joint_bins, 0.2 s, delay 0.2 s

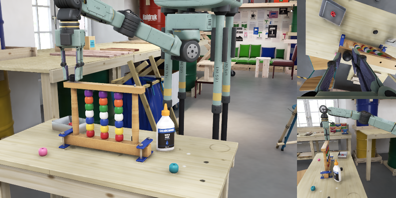R joints 34 112 -102 36 -68 101 165, 877 -178 253, 0 0 -100, -30 96 0, 31. Torso joints 612. Camera 1731 499 414, -88 -41 -23, -42 91 0

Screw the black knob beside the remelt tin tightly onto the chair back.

128 127 130 128 126 129 98 72 128
